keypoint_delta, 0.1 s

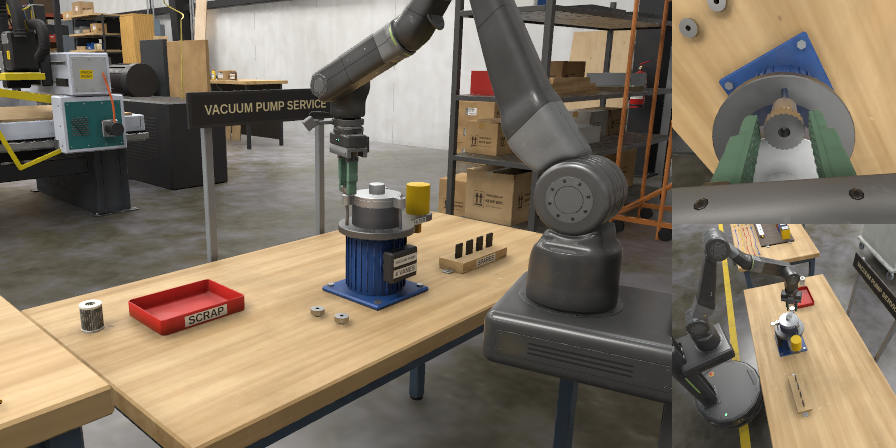R 26 262 1341, 0 100 -1, -35 1 94, 37. Base. Camera 514, 0 25 97, 100 0 0

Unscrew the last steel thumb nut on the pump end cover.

R499500499475501499529500505 B500500500
